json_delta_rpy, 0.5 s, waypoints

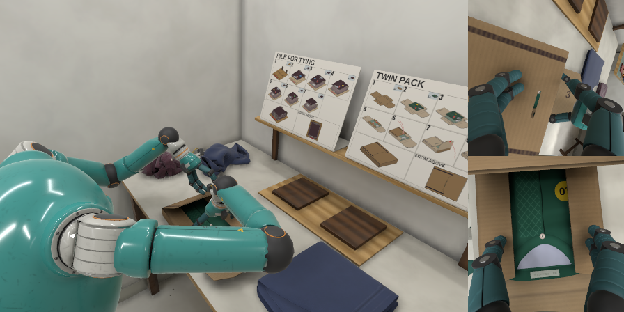R 472 -67 53, 15 45 -88, 97 -25 4, 126, tips 0 -74 145, 12 73 146, -12 73 146. L 528 8 137, 28 -58 -77, 6 -79 61, 74, tips 0 46 145, 12 -46 147, -12 -44 146. Base. Camera -79 -715 757, 63 62 -47, 70 -72 -1

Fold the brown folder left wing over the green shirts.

{"right": {"position": {"x": -1.4, "y": -3.3, "z": 0.6}, "rotation": {"roll": 0.1, "pitch": 0.1, "yaw": 0.0}, "thumb": {"thumb_x": 0.0, "thumb_y": 1.3, "thumb_z": 0.2}, "index": {"index_x": 0.0, "index_y": -0.1, "index_z": 0.1}, "middle": {"middle_x": 0.0, "middle_y": -2.3, "middle_z": 1.6}}, "left": {"position": {"x": 6.7, "y": -10.0, "z": -18.7}, "rotation": {"roll": 3.7, "pitch": 2.2, "yaw": -2.2}, "grip": 0.58, "thumb": {"thumb_x": 0.0, "thumb_y": -1.4, "thumb_z": -0.5}, "index": {"index_x": 0.0, "index_y": 2.5, "index_z": -0.5}, "middle": {"middle_x": 0.0, "middle_y": 0.0, "middle_z": -0.5}}}
